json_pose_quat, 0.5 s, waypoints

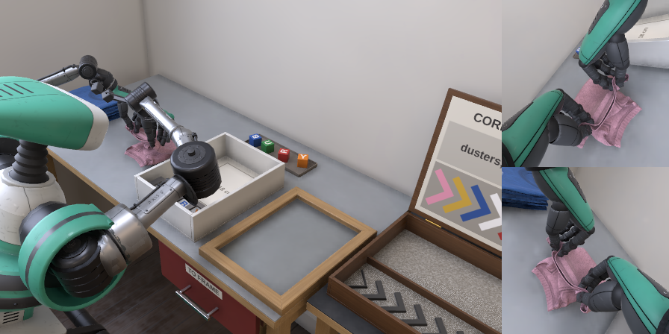R 549 196 76, -4 5 -100, 85 53 0, 0, tips 16 40 125, 21 56 126, 5 55 126, -13 48 122, -28 50 110. L 550 297 76, -4 -6 -100, -88 48 0, 0, tips 13 -42 124, 22 -53 126, 4 -55 123, -13 -48 121, -28 -50 109. Base. Camera -164 -936 873, 58 59 -56, 72 -69 2
{"right": {"position": [0.549, 0.196, 0.076], "rotation": [0.029, -0.486, -0.873, -0.015], "gripper": 0.000, "thumb": [0.016, 0.040, 0.125], "index": [0.021, 0.056, 0.126], "middle": [0.005, 0.055, 0.126], "ring": [-0.013, 0.048, 0.122], "little": [-0.028, 0.050, 0.110]}, "left": {"position": [0.550, 0.297, 0.076], "rotation": [0.031, 0.509, -0.860, 0.017], "gripper": 0.000, "thumb": [0.013, -0.042, 0.124], "index": [0.022, -0.053, 0.126], "middle": [0.004, -0.055, 0.123], "ring": [-0.013, -0.048, 0.121], "little": [-0.028, -0.050, 0.109]}, "base": [0.000, 0.000, 0.000]}

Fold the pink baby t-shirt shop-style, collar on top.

{"right": {"position": [0.548, 0.196, 0.071], "rotation": [0.032, -0.485, -0.874, -0.018], "thumb": [0.020, 0.081, 0.102], "index": [0.019, 0.034, 0.116], "middle": [0.005, 0.042, 0.120], "ring": [-0.012, 0.049, 0.122], "little": [-0.028, 0.051, 0.110]}, "left": {"position": [0.549, 0.296, 0.071], "rotation": [0.030, 0.508, -0.861, 0.019], "thumb": [0.020, -0.080, 0.102], "index": [0.018, -0.027, 0.113], "middle": [0.004, -0.049, 0.120], "ring": [-0.013, -0.049, 0.121]}}
